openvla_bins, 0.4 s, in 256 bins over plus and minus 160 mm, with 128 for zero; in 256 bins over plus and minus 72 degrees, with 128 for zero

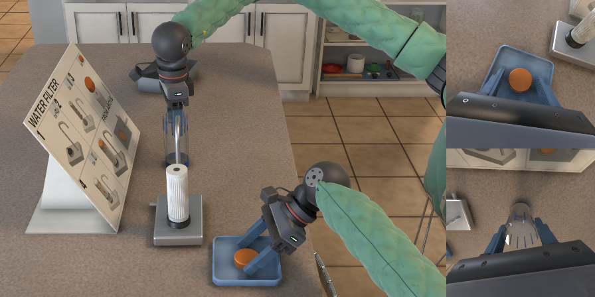R -115 -57 1387, 0 86 52, -27 -50 82, 58. L 47 206 1127, -68 67 29, -14 -51 85, 66. Camera 781, 1 -86 -52

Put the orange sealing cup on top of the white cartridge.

128 128 128 128 128 128 112 128 129 128 128 128 128 61
